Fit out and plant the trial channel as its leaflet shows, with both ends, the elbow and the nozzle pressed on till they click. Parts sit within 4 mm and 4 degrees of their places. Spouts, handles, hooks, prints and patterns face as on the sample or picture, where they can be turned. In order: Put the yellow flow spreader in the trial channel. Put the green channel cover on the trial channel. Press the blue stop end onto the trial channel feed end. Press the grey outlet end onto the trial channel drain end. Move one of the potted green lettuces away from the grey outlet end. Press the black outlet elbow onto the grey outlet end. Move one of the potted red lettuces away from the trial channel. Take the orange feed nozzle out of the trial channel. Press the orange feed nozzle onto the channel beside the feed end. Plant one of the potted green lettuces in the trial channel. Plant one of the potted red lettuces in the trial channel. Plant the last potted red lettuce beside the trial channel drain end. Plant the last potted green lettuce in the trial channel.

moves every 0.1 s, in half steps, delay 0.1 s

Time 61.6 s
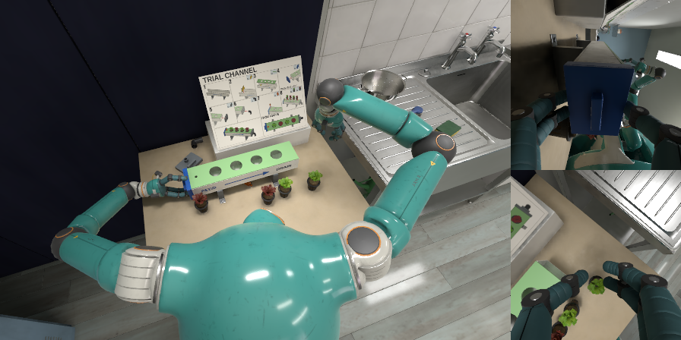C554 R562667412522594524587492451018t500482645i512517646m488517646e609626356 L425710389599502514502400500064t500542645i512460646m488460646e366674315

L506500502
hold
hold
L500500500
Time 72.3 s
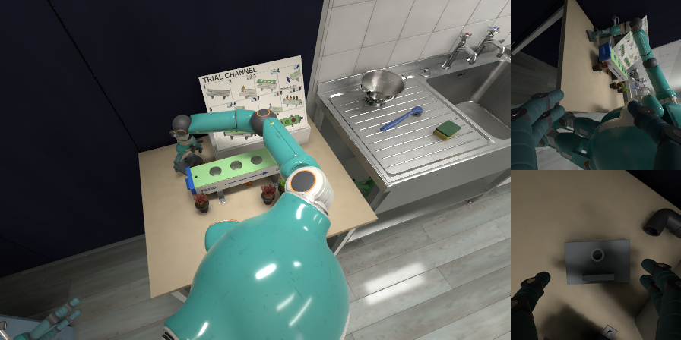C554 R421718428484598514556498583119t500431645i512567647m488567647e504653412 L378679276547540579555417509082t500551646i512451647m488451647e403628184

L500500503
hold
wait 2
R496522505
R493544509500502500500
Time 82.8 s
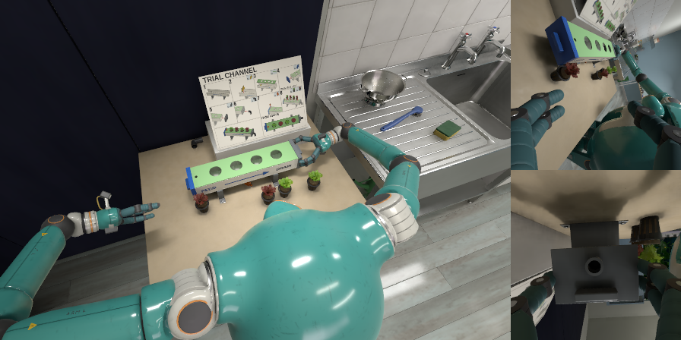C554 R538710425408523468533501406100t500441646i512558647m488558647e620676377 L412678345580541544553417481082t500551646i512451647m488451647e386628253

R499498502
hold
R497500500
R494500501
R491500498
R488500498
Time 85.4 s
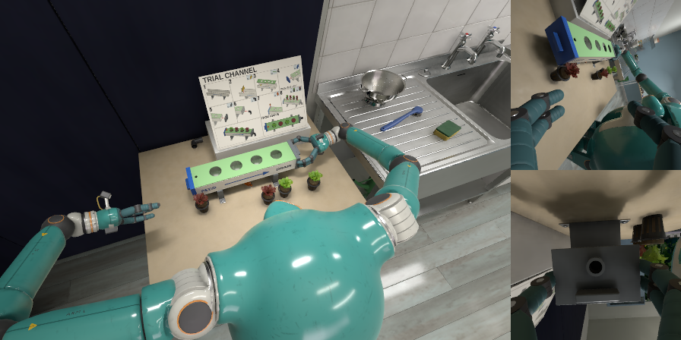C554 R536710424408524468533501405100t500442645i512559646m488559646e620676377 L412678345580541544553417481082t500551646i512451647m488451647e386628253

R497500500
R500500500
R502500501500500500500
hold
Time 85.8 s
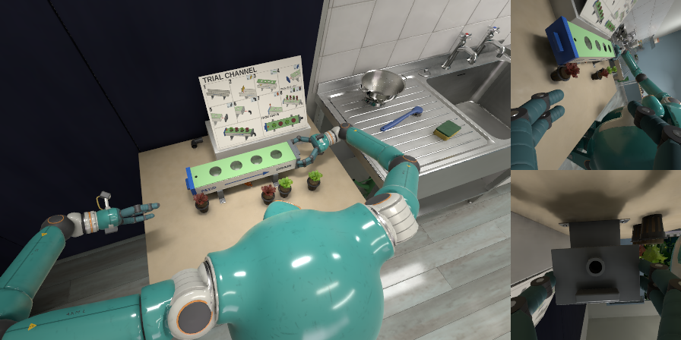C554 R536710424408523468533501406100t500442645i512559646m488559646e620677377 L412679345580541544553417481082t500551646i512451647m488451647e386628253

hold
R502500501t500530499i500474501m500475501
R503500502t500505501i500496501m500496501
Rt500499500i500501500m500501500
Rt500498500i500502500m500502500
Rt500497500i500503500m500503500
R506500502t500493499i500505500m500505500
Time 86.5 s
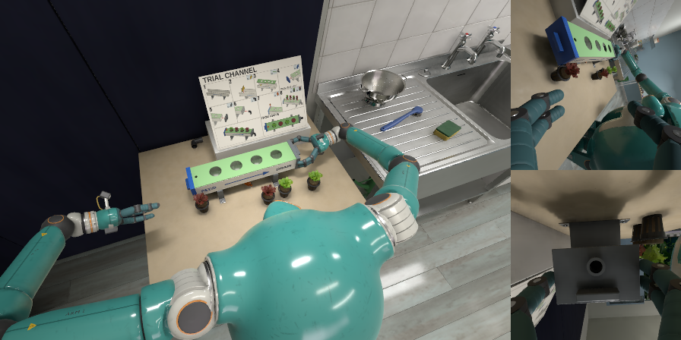C554 R537710425408523468533501406106t500439645i512562646m488562646e620676377 L412679345580541544553417481082t500551646i512451647m488451647e386628253

R519500505t500491499i500508500m500508500
R534496509t500494500i500504501m500504501
R538476507497500490500i500500501m500500501
R532452498498500480500t500500501
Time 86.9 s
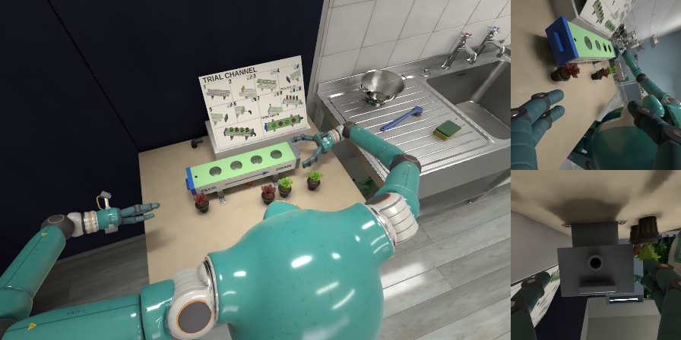C554 R542709426408524468533500406121t500431645i512569646m488569646e620676377 L412679345580541544553417481082t500551646i512451647m488451647e386628253

R513432487498500473500
R493424477498502468500t500501500
R471424472500502464500t500501500
R453432473502504466500
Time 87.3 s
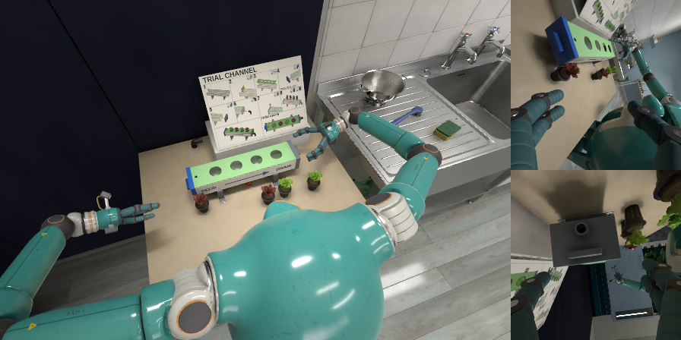C554 R543695423415543469530492405119t500432645i512567647m488568647e629662376 L412678345580541544553417481082t500551646i512451647m488451647e386628253

R435450479503506467500
R426472484505506468500
R433488490504504475500
R449496493504504483500
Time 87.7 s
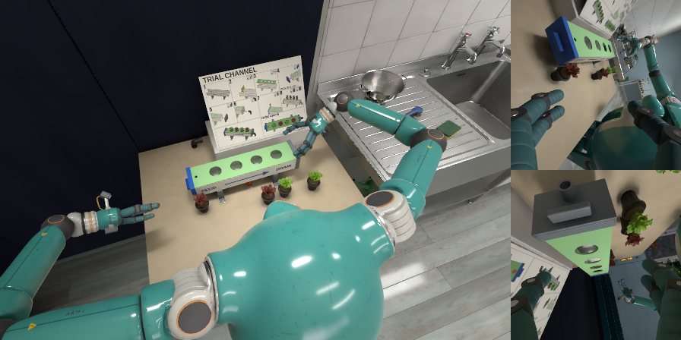C554 R530686419427563474524489404118t500432645i512567647m488568647e627649381 L412679345580541544553417481082t500551646i512451647m488451647e386628253

R471500495
R493500499502502497500
hold
hold
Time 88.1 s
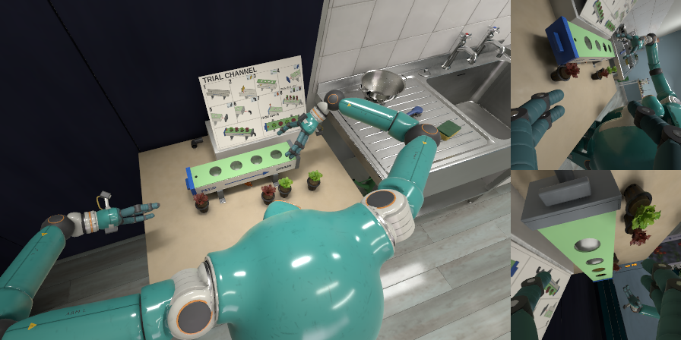C554 R525686418430568477521489403118t500432645i512567647m488568647e623647384 L412679345580541544553417481082t500551646i512451647m488451647e386628253

hold
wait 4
R500502500 B500500497
B499502489
B498504478
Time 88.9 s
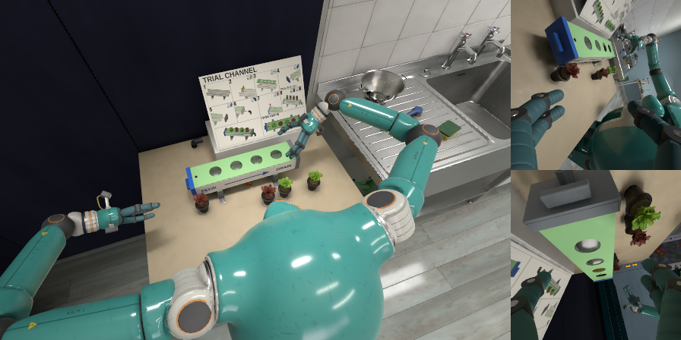C554 R526686418430568477521489403118t500432645i512567647m488568647e623647384 L412679346580541543552417480082t500551646i512451647m488451647e386628253

B497507467
B497509456
B496511447
B496512439
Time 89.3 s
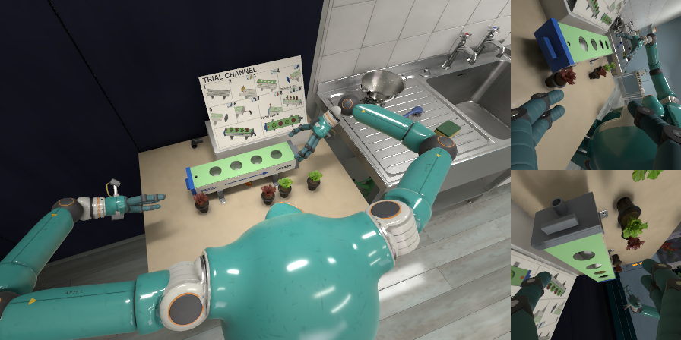C554 R537686415428568485510489401118t500432645i512567647m488568647e629647372 L416678355585541534550417475082t500551646i512451647m488451647e381628264

B495514433
B495515427
B495516423
B495516422
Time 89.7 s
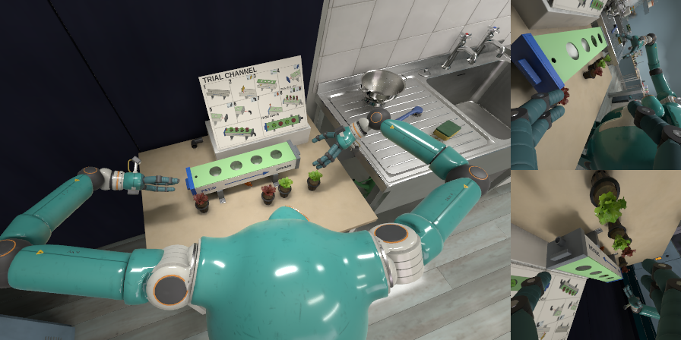C554 R556686405427568501489489401118t500432645i512567647m488568647e637647345 L426678372590541516544417465082t500551646i512451647m488451647e373628289

B495516422
B495515423
B495515427
B495514433
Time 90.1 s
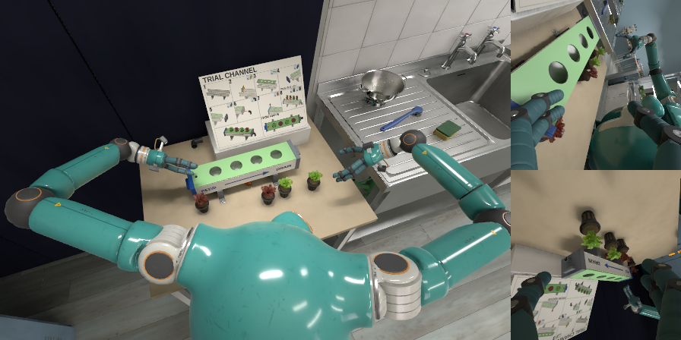C554 R575686389429568518466489406118t500432645i512567647m488568647e640647312 L441678388591541494534417456082t500551646i512451647m488451647e370628320

R500500500 B495512440
B496510448
B497509456
B498507467
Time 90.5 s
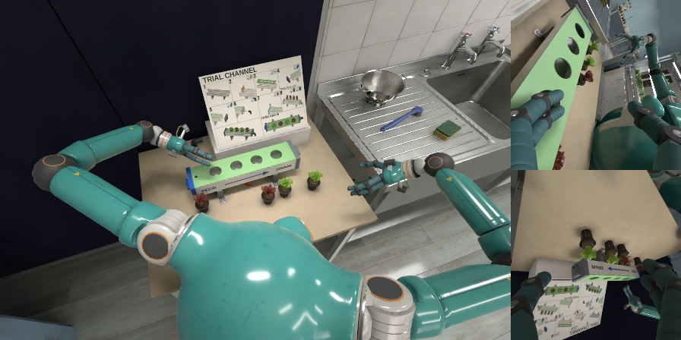C554 R587686375433568530451489414118t500432645i512567647m488568647e637647286 L454678397589541478526417450082t500551646i512451647m488451647e373628344

B498504478
B499502489
hold
hold
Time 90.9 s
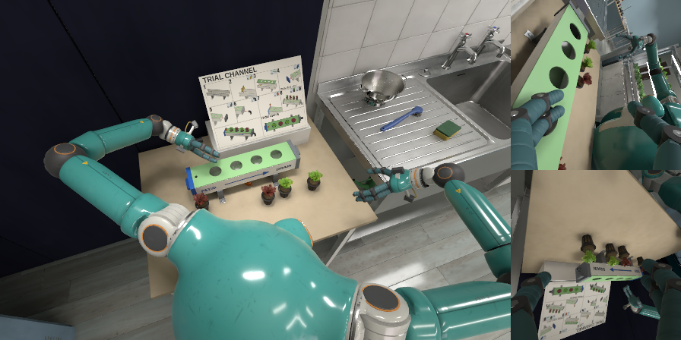C554 R590686370435568534446489417118t500432645i512567647m488568647e634647276 L459678399587541473523417449082t500551646i512451647m488451647e375628353

hold
hold
hold
R476504517495504491500t500506500i500495500m500494500
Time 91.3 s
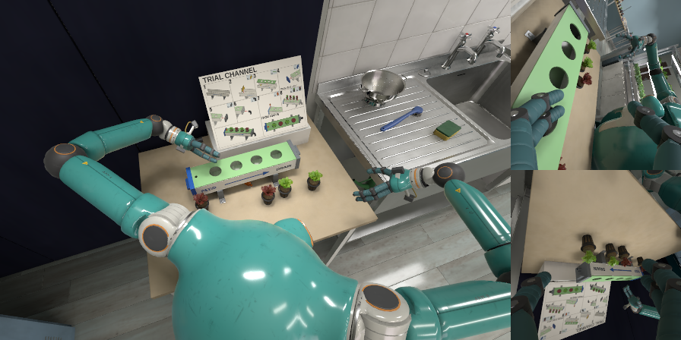C554 R590686370435568533446489417118t500432645i512567647m488568647e634647276 L459679399587541474523417449082t500551646i512451647m488451647e375628353

R454510535489508481500t500512500i500489500m500488500
R435518546487510474500i500489500m500488500
R430526549485512470500t500507500i500489500m500488500
R430532546485514468500t500505500i500489500m500488500
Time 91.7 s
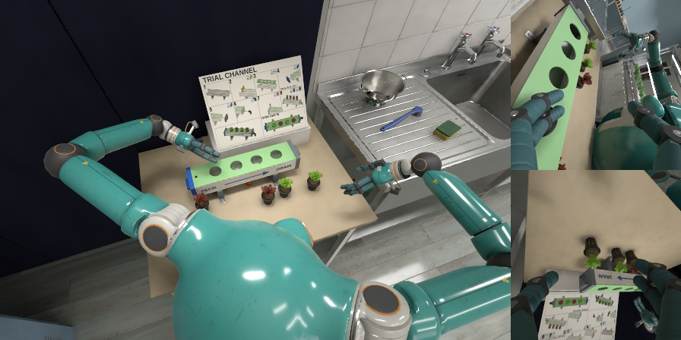C554 R580690378448579531439491421096t500443645i512557647m488556647e633645285 L459679399587541474523417449082t500551646i512451647m488451647e375628353

R434536544487516469500t500505500i500489500m500488500
R438536540487518472500t500506500i500489500m500490500
R443538536486518473500t500507500i500496500m500495500
R458536528489516478500t500508500i500495500m500496500
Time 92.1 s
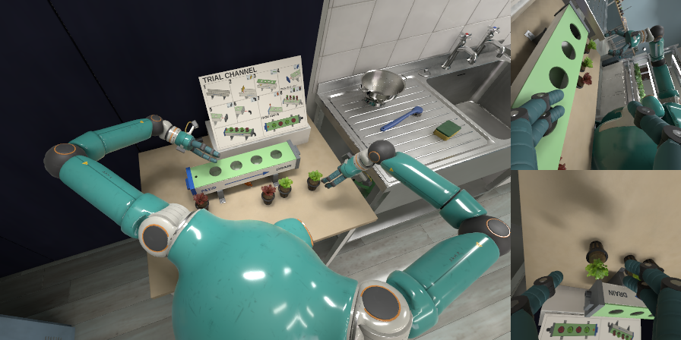C554 R567697387471591528429499429077t500449646i512544647m488543647e625641305 L459679399587541474523417449082t500551646i512451647m488451647e375628353

R471532520493512487500t500509500m500498500
R486518512498506493500t500507500i500491499m500491499
Rt500499500i500498500m500499500
R500500500t500506500i500496500m500496500
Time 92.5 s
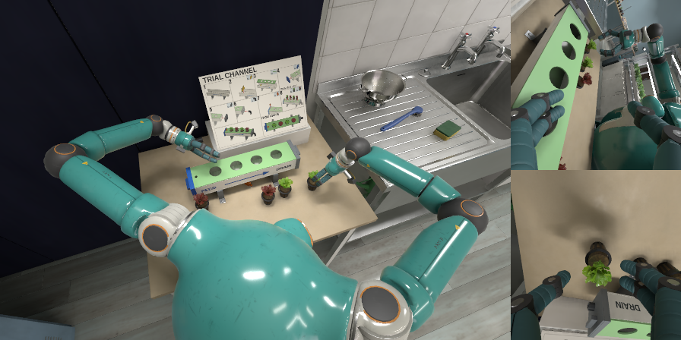C554 R562703391481595525424503435062t500458646i512538646m488537646e617641316 L459679399587541474523417449082t500551646i512451647m488451647e375628353

Rt500501500i500503500m500503500
Ri500502500m500503500
hold
hold
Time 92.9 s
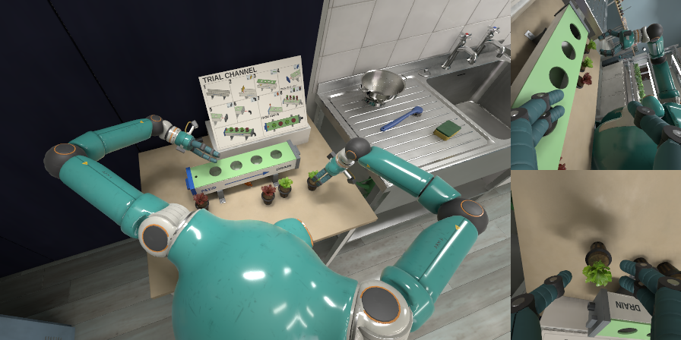C554 R562703391481595526424503435063t500459646i512539647m488539646e617641316 L459679399587541474523417449082t500551646i512451647m488451647e375628353

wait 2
R491518505499498502500
R483536512
R481550518
R482550519
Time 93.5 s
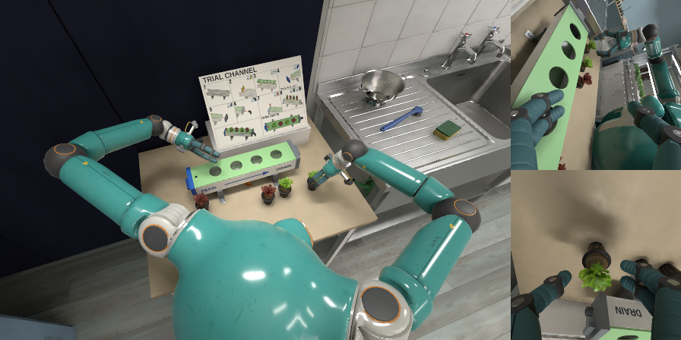C554 R559708393480595525425501434063t500459646i512539647m488540646e616644318 L459679399587541474523417449082t500551646i512451647m488451647e375628353

R487542513
R493530509
R496516505
R499506502
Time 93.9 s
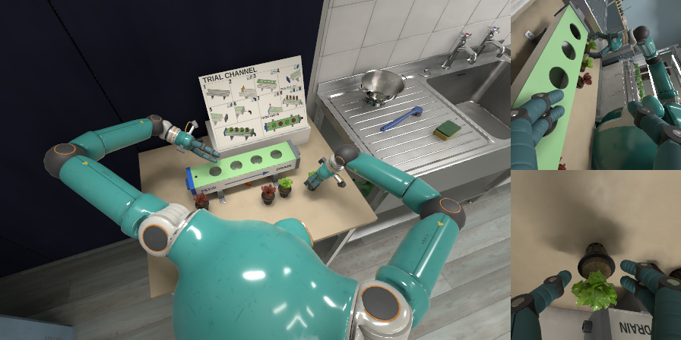C554 R557716395480595525425502434063t500459646i512539647m488540646e612649322 L459678399587541474523417449082t500551646i512451647m488451647e375628353

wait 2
Rt500504500i500496500m500496500
Rt500512500i500488500m500488500
Rt500512500i500488500m500488500
Rt500512500i500488500m500488500
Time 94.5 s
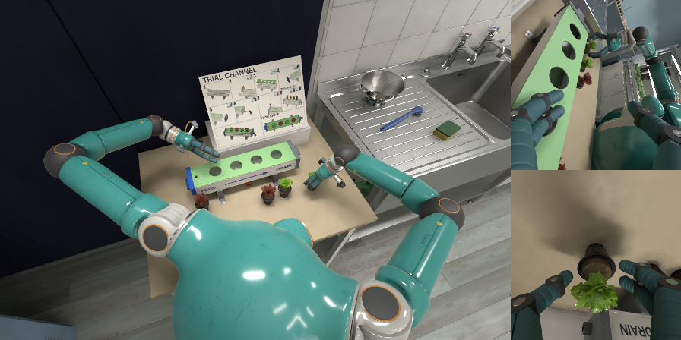C554 R557717396480595525425502434055t500464646i512535647m488536646e612650322 L459679399587541474523417449082t500551646i512451647m488451647e375628353

Rt500512500i500488500m500488500
Rt500502500i500498500m500499500
Rt500503499i500497499m500499500
Rt500503498m500500499
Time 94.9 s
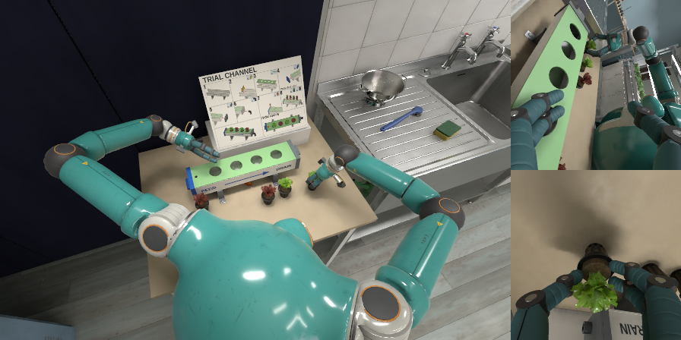C554 R557716396480595525425502434033t500475646i512525647m488524647e612649322 L459678399587541474523417449082t500551646i512451647m488451647e375628353

R500498500t500506498i500495499m500496499
R497478498
R492458491498498499500
R474448469498494496500
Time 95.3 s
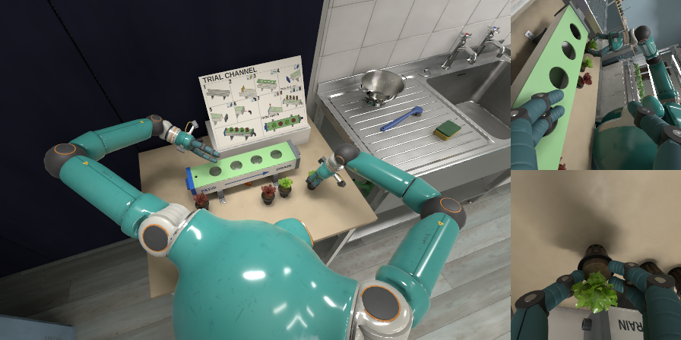C554 R557713395480595525425502434030t500477645i512524647m488524646e612649322 L459679399587541474523417449082t500551646i512451647m488451647e375628353

R454452443495490493500t500503500
R439462429492488494500
R432474422492488494500
R423484423494488495500
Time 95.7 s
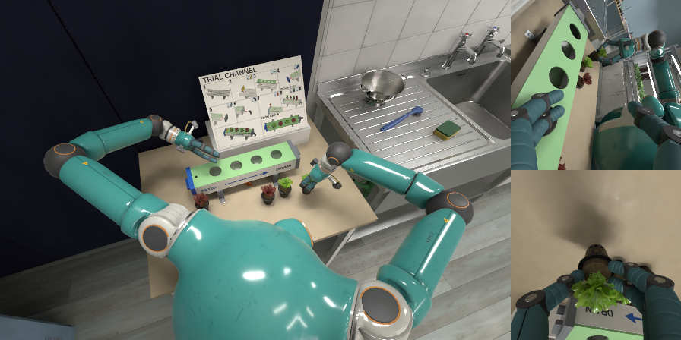C554 R546704383483597520430502429030t500476645i512524647m488524646e612642322 L459678399587541474523417449082t500551646i512451647m488451647e375628353

R417492431494488498500e469484529
R411500442493490499500
R404506447496490499500
R403514455497488500500
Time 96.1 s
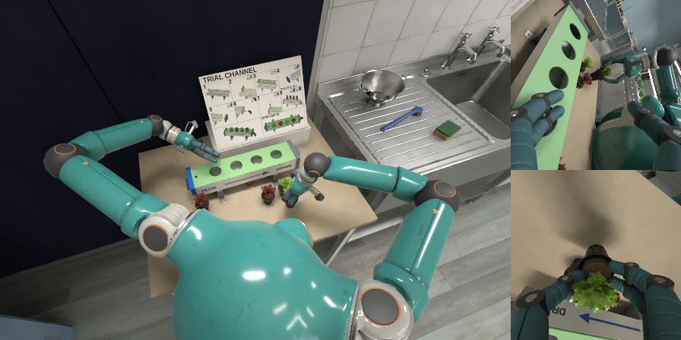C554 R527703368484598515436501423030t500476646i512524647m488524646e606639328 L459678399587541474523417449082t500551646i512451647m488451647e375628353

R399516463496488502500
R396514473498488503500
R394512485500488503500
R392510498503488502500
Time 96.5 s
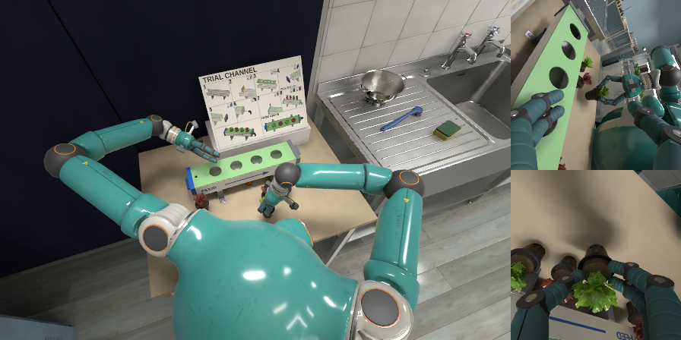C554 R505707361482598512443499418030t500476646i512524647m488524646e591642338 L459679399587541474523417449082t500551646i512451647m488451647e375628353

R393506512503488502500
R397504523505486504500
R404504531506486505500
R425512527506488502500
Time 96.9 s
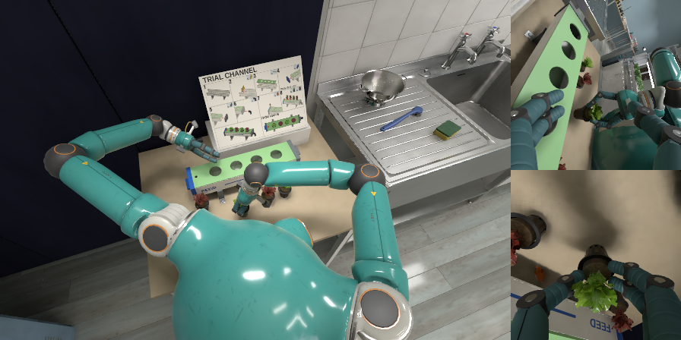C554 R482708365479597512452501412030t500476646i512524647m488524646e570644345 L459679399587541474523417449082t500551646i512451647m488451647e375628353

R448518520504492501500t500504499
R473512512t500503499
hold
R502500501502500501500
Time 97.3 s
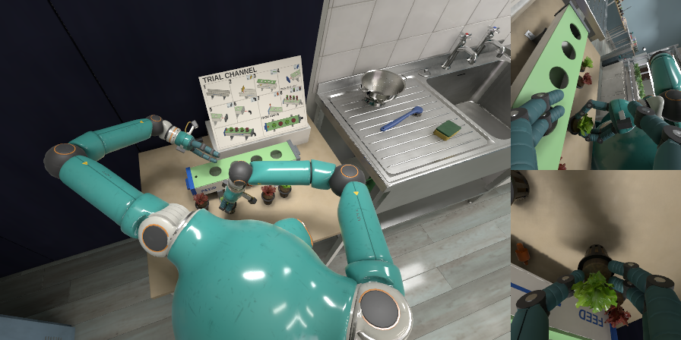C554 R472711369478597513456502410030t500477645i512524647m488524646e558647347 L459679399587541474523417449082t500551646i512451647m488451647e375628353

hold
R501502498
R500512500503500502500
R500524500505500504500
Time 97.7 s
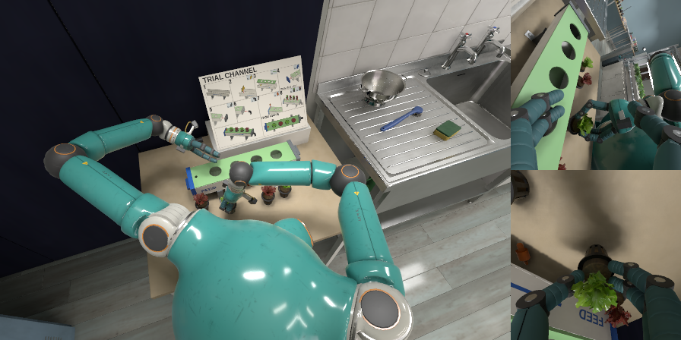C554 R472711369477596514456503410030t500477645i512524647m488524646e558647347 L459679399587541474523417449082t500551646i512451647m488451647e375628353

R500526500
R500520500502500501500
R500514500
R498508499
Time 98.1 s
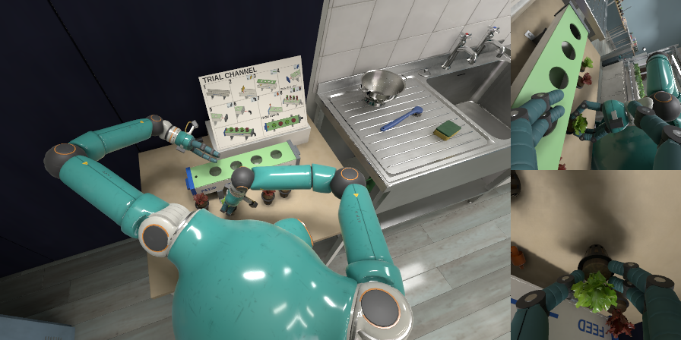C554 R472716369476596516456504410030t500477645i512524647m488524646e559650346 L459679399587541474523417449082t500551646i512451647m488451647e375628353

R500504500
R500502500
hold
hold
Rt500502500i500499500m500499500 L478498483510500500500t500490500i500508500m500508500
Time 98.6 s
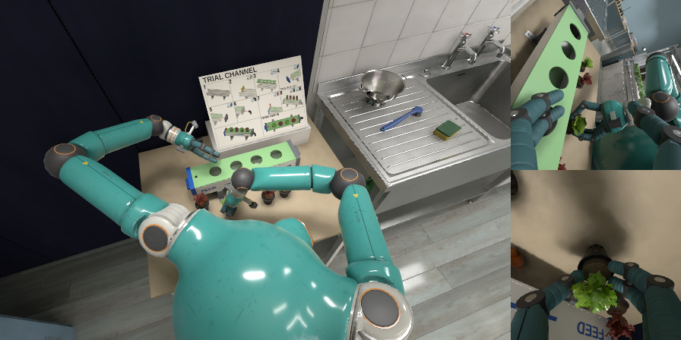C554 R472717369476596516456504410030t500476645i512524646m488523646e559650346 L459679399587541474523417449082t500551646i512451647m488451647e375628353

R501500498t500501500i500500501m500500501 L455496467523500500500t500486500i500512500m500512500
Rt500498500i500501500m500502500 L432502464532498502500i500512500m500512500
Rt500497500i500503500m500503500 L429510474536500503500t500492500i500512500m500512500e466542411
Rt500496500i500504500m500504500 L447526509537502504500t500489500i500512500m500512500e485524458
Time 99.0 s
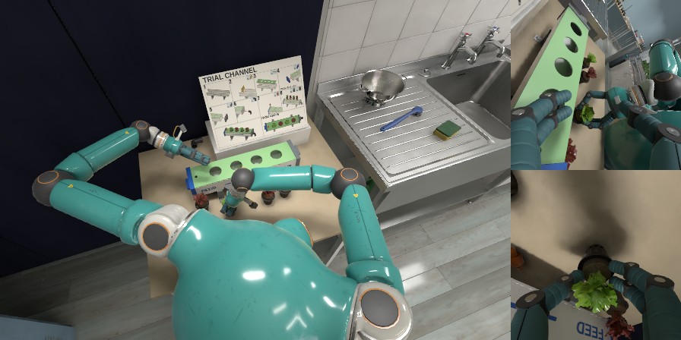C554 R472717368476596516456504410032t500475646i512525647m488525647e559650346 L448679393587545482524428435058t500538646i512462647m488462647e367638339

R502498501t500492500i500508500m500508500 L470540548538502507500t500495499i500503499m500503499e500512503
R510486497t500486500i500513500m500514500 L488548570537504509500t500480495i500514497m500514497e509504533
R520472491 L497550574536504513500t500498500i500501500m500501500
R530450485t500492500e531462499 L500542574534504515500t500484496i500513498m500513498
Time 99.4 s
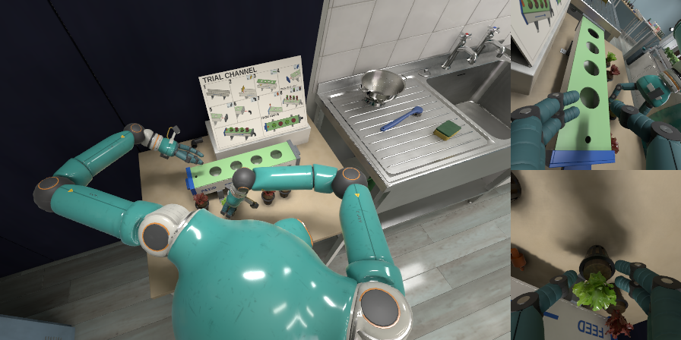C554 R474715368476596516456504410054t500464646i512535647m488535647e560650346 L442688404584554494526450417032t500523643i512474645m488474645e366642337

R539438483m500503500 L497542574534504515500t500505502i500499501m500499501
R550438499502504501500i500502500 L494542577535502517500m500498501
R562446519502506501500 L489542581534502522500
R570458538502506501500 L484538582530502524500e519510543
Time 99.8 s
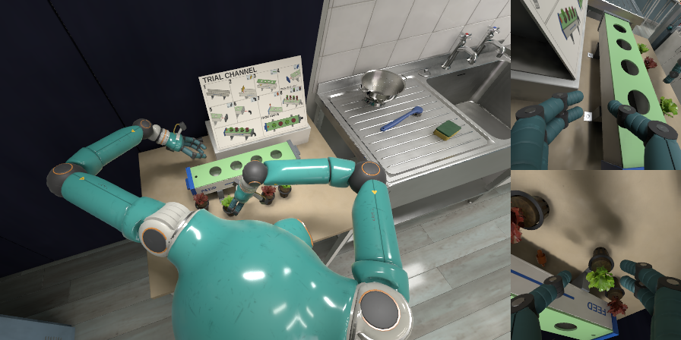C554 R483702366475595518454505411063t500459646i512539647m488540647e569642346 L440697421577564507528476407033t500525645i512475646m488475646e370641347

R574468549502508501500e535494495 L479538583527502527500e522518543
R577474551502508501500e562486477 L477538584525500530500e525516546
R577472548504506501500 L474530584523500532500
R577476544504506501500 L471532582519498533500
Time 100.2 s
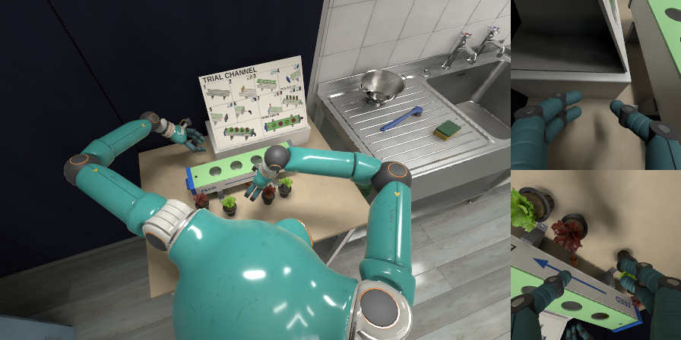C554 R499694376476595521450506414064t500459646i512540647m488540647e583638342 L435705439563575520529501404036t500527645i512474646m488474646e375644357

R574482539 L471538582515496535500
R559482532502502501500 L473532578510492536500
R544486522503502500500 L475534570505490535500
R524494512 L482534555504492527500
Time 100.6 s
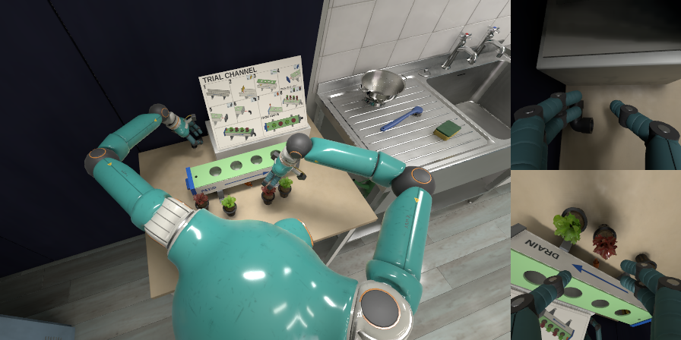C554 R514690384475594523447507415064t500459646i512540647m488540647e594636337 L428712456541587529530517406036t500527645i512474646m488474646e382649367

R507498503 L488530537503494518500
L492520519
L498506506500498503500
hold
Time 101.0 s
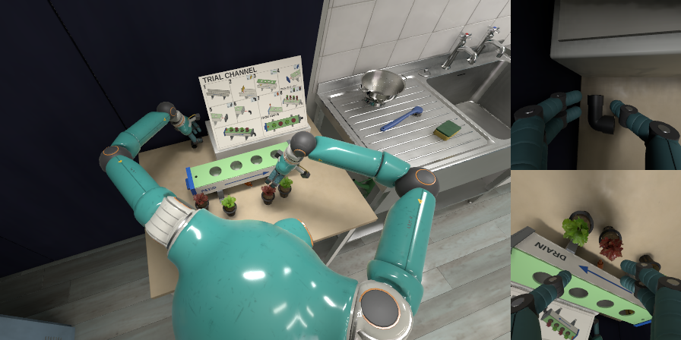C554 R516690385476594523447507416064t500459646i512540647m488540647e595636336 L425718463530590531532522408036t500527645i512474646m488474646e388654373

hold
L495520503
L492540507500498500500
L494544508
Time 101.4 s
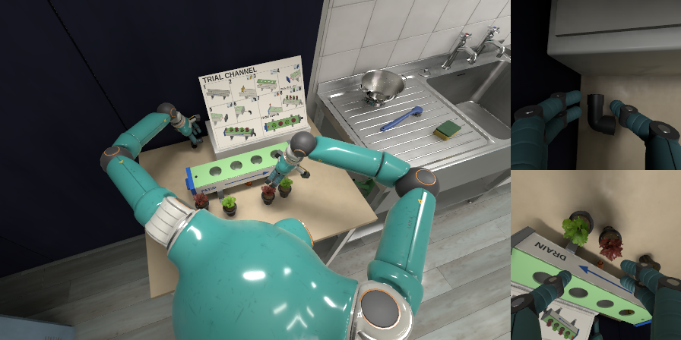C554 R516690385476594524447508416064t500459646i512540647m488540647e595636336 L425721463529590531532522408036t500527645i512474646m488474646e388655374

L494536511
L494522508
Lm500495500
L495506506m500494500
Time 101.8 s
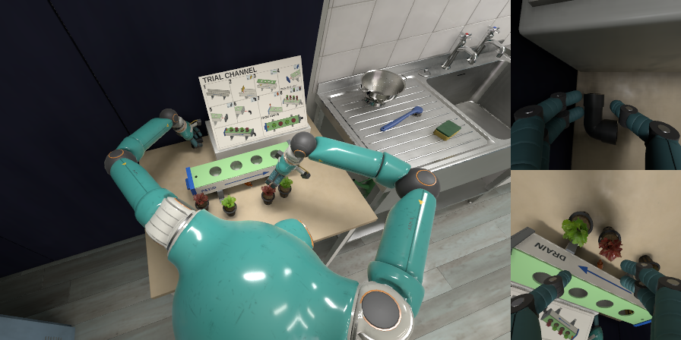C554 R516690384476594524447508416064t500459646i512540647m488540647e595636336 L424726464528590533533523408034t500527645i512474646m488477646e390659374

Li500499501m500493501
L495502506
L496486502m500492501
L497468500
L500456497m500493500
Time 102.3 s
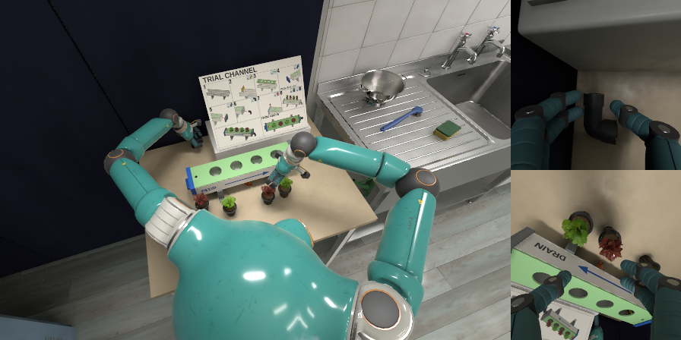C554 R516690384476594523447507416064t500459646i512540647m488540647e595636336 L424725464528590533533523408036t500527645i512473647m488475647e389658374

L501458496
L500474497
hold
Lm500500499
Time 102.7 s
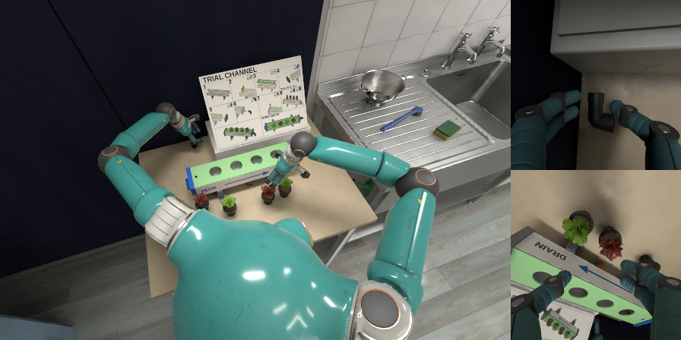C554 R516690385476594524447508416064t500459646i512540647m488540647e595636336 L424718463529590532533522408038t500527645i512473647m488470647e387654373

hold
Lm500501499
L502500501
Lm500500501
Lm500500501
hold
Lm500501500
hold
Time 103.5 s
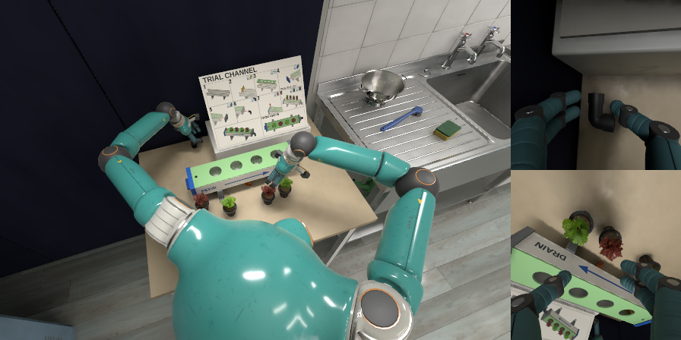C554 R516690385476594524447508416064t500459646i512540647m488540647e595636336 L425718463529590532533522408037t500527645i512473647m488472647e388654373

L500504500m500502500
L499522504
L497538507m500501500
L495540509
L495534509
